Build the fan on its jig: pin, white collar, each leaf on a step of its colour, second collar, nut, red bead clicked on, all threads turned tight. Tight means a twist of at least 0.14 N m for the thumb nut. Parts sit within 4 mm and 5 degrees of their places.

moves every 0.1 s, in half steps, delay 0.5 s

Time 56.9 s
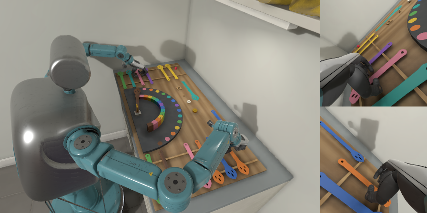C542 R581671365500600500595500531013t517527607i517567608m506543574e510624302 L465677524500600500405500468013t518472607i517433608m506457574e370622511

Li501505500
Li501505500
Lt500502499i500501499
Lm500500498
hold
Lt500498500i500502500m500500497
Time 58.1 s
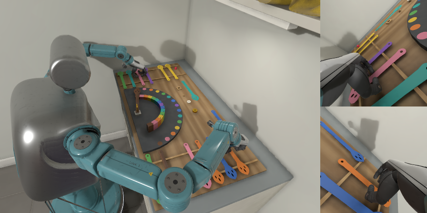C542 R581671365500600500595500531013t517527607i517567608m506543574e510624302 L465678524500600500405500468007t518469606i518439607m507457571e370622510

Lt500503500i500498500
Lt499504500i499495500
Lt499504500i499493500m500500501
Lm500500502
hold
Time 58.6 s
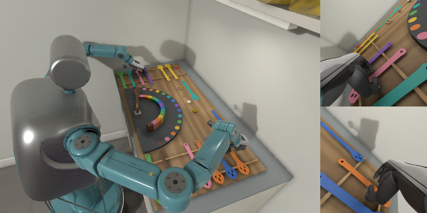C542 R581671365500600500595500531013t517527607i517567608m506543574e510624302 L465678524500600500405500468007t517470606i518439607m507457572e370622511

Lm500500502
L500498500t501498500i500502500
L500486500t500499500i500501500m500499500
L500474500t500498500i500501500m500500501
L498470499t500499500i500501500m499500500
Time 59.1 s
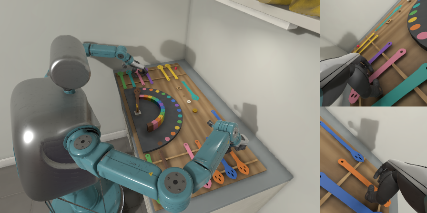C542 R581671365500600500595500531013t517527607i517567608m506543574e510624302 L465678524500600500405500468016t517475606i517432607m507457572e370622511

L500472500m500500498
L500482500m500499500
Li500501500m500500499
Lm500500501
Lm500500501
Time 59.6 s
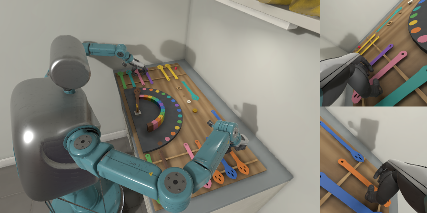C542 R581671365500600500595500531013t517527607i517567608m506543574e510624302 L465673524500600500405500468014t517473606i517433607m506457574e370621510

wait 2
L500508500
L500516500
L500524500
L502528501
L502524501
L500516500
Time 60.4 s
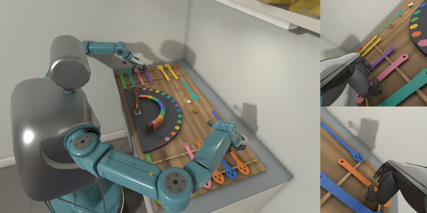C542 R581671365500600500595500531013t517527607i517567608m506543574e510624302 L465671524500600500405500468013t517473606i517434607m506456574e369620510

L500508500
L499502502500498500500
hold
Lt500498500i500502500
Lt501496500i501504500
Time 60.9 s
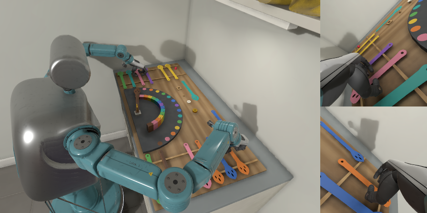C542 R581671365500600500595500531013t517527607i517567608m506543574e510624302 L465677524500600500405500468013t517473606i517434607m506456574e370622511

Lt501496500i501504500
Lt501496500i501504500
Li500504500
Lt500498500i500504500
Lt500501500i500501500
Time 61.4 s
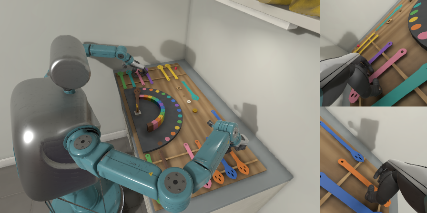C542 R581671365500600500595500531013t517527607i517567608m506543574e510624302 L465678524500600500405500468011t517472606i518435607m506456574e370623511

Lm500500498
Li500500499m500500497
Lt500498499i500502499
Lm500500498
Li500502500
Lt500499500
L500500500
L500490500
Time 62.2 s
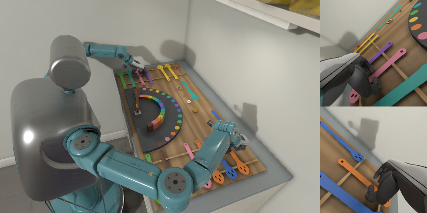C542 R581671365500600500595500531013t517527607i517567608m506543574e510624302 L465678524500600500405500468007t518470606i518439607m506456572e370622511

L501476498
L502454494500502500500e496482499
L502438484500504500500e501474498
L505432461500506500500
L508432436500510500500
L510440420500514500500
L510450409500516500500
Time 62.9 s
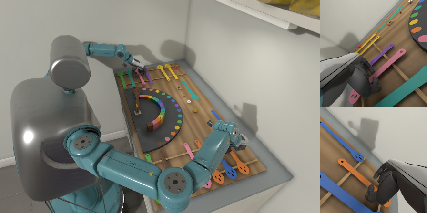C542 R581671365500600500595500531013t517527607i517567608m506543574e510624302 L465672524500600500405500468007t518469607i518439608m506456571e370621510

L511464403500518500500
L512476399500518500500e522480498
L513486397497518501500e529476497
L512494395497518501500
L512500395498518499500
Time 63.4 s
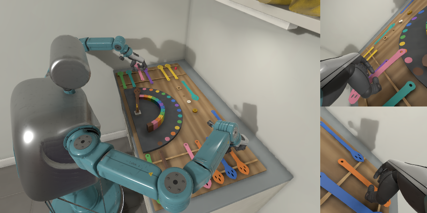C542 R581671365500600500595500531013t517527607i517567608m506543574e510624302 L467657509500600500403500476006t518469607i518439608m506456571e370616510

L513502397500518500500
L511502401500518500500
L512502406498516499500e550478488
L510502420498514499500e546480486
L507500438500512500500
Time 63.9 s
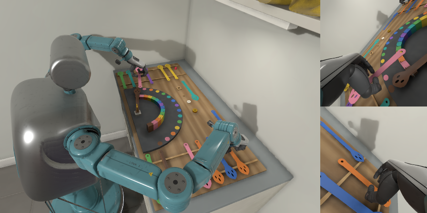C542 R581671365500600500595500531013t517527607i517567608m506543574e510624302 L470652479500600500400500494006t518469607i518439608m506456571e379610509

L504500457500508500500
L502500473
L501500487498502499500
hold
L500500500
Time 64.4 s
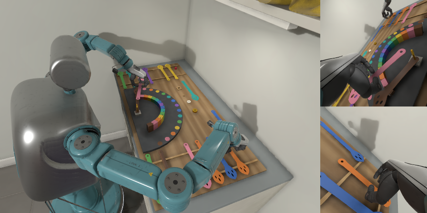C542 R581671365500600500595500531013t517527607i517567608m506543574e510624302 L472653456500600500400500508006t518469607i518439608m506456571e392606506

hold
hold
hold
hold
L500506500
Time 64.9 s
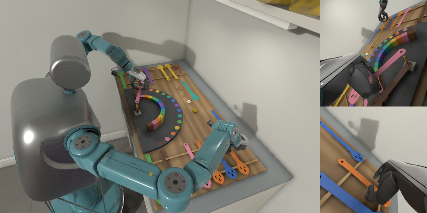C542 R581671365500600500595500531013t517527607i517567608m506543574e510624302 L473653452500600500401500510006t518469607i518439608m506456571e394605505

L500510500500502500500
L499516502499504502500
L499518502
L499516502498502499500
L500510500
L500506500
L500506500
L500508500
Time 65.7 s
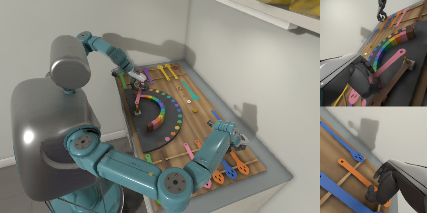C542 R581671365500600500595500531013t517527607i517567608m506543574e510624302 L473655453500600499401500512006t518469607i518439608m506456571e394606506

L500510500
hold
L500502500
hold
hold
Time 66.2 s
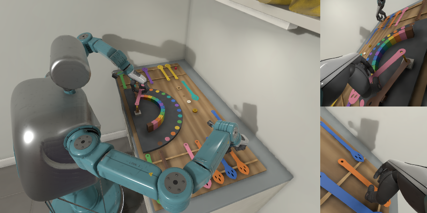C542 R581671365500600500595500531013t517527607i517567608m506543574e510624302 L473658453500600499401500512006t518469607i518439608m506456571e394608506

hold
L500510500
L500520500
L499532502
L499538502
L500538500
L500532500e504510500
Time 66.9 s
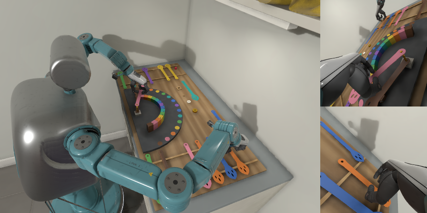C542 R581671365500600500595500531013t517527607i517567608m506543574e510624302 L473660453500600499401500512006t518469607i518439608m506456571e394609506

L500524500
L500514500
L500508500
hold
Li500501500
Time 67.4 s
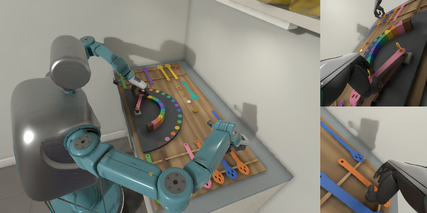C542 R581671365500600500595500531013t517527607i517567608m506543574e510624302 L473669453500600499401500512006t518469607i518439608m506456571e395614507

Lt500501500i500499500
Lt500502500i500498500
Lt500503501i500497500
Lt499504500i499495500m500500501
Lm500500502
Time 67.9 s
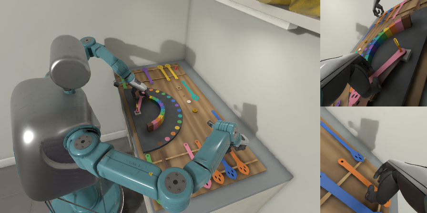C542 R581671365500600500595500531013t517527607i517567608m506543574e510624302 L473671453500600499401500512006t518469607i518439608m506456571e395614507

Lt500501499m500500503
hold
Lm500500502
hold
hold
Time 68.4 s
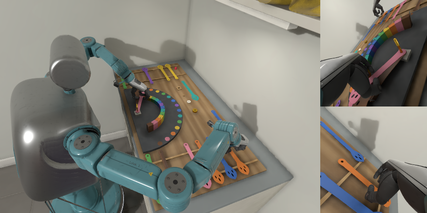C542 R581671365500600500595500531013t517527607i517567608m506543574e510624302 L473671453500600499401500512012t517472607i517435608m506456571e395614507

R501508503 L500488500i500500499
R500516504 L499472502
R500524504 L497454514500498500500
R502526505500498500500 L494442530500494500500
R502522507 L488452562500486500500
R500516504t500503500i500497500 L483470592500478500500
R501508503t500505500i500495500 L479482606500474500500e432504509
